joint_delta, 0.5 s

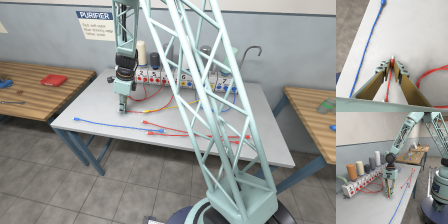R joints -7 37 113 31 25 -86, 766 166 27, 11 24 -97, 90 -43 0, 16. Torso joints 19. Base. Head -24 45. Camera 54 177 651, 65 -29 -70, -41 -91 0

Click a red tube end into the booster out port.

R500500500499500500492 B500500500
